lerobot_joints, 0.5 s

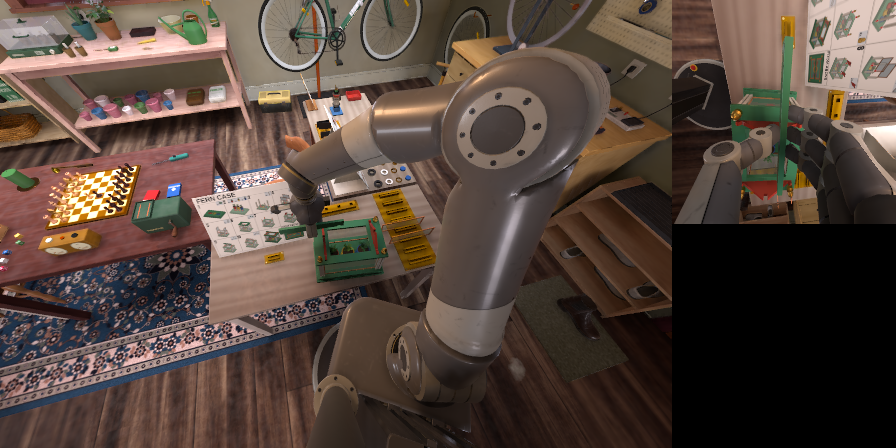R joints -15 23 43 120 -42 48 38, 365 367 295, 10 4 -99, 89 44 11, 3, tips 0 -15 175, 30 11 178, 0 11 178, -30 11 178. Torso joints 892. Base. Head 16 58. Camera 6 176 946, 50 15 -85, 28 -96 0
{"j1.pos": -14.5, "j2.pos": 23.1, "j3.pos": 43.1, "j4.pos": 119.8, "j5.pos": -41.7, "j6.pos": 47.8, "j7.pos": 37.7, "grip.pos": 2, "thumb_x.pos": 0.0, "thumb_y.pos": -15.2, "thumb_z.pos": 175.4, "index_x.pos": 30.3, "index_y.pos": 10.8, "index_z.pos": 177.9, "middle_x.pos": 0.0, "middle_y.pos": 10.7, "middle_z.pos": 177.8, "ring_x.pos": -30.3, "ring_y.pos": 10.6, "ring_z.pos": 177.9, "t1.pos": 891.7, "forward.pos": 0.0, "left.pos": 0.0, "turn_left.pos": 0.0, "pan.pos": 16.1, "tilt.pos": 58.5}

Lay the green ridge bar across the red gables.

{"j1.pos": 1.7, "j2.pos": 16.2, "j3.pos": 43.9, "j4.pos": 129.0, "j5.pos": -33.8, "j6.pos": 41.4, "j7.pos": 24.0, "grip.pos": 0, "thumb_x.pos": 0.0, "thumb_y.pos": 6.3, "thumb_z.pos": 164.6, "index_x.pos": 30.3, "index_y.pos": -0.7, "index_z.pos": 172.6, "middle_x.pos": 0.0, "middle_y.pos": -0.7, "middle_z.pos": 172.5, "ring_x.pos": -30.3, "ring_y.pos": -1.0, "ring_z.pos": 172.7, "t1.pos": 891.8, "forward.pos": 0.0, "left.pos": 0.0, "turn_left.pos": 0.0, "pan.pos": 16.0, "tilt.pos": 58.5}
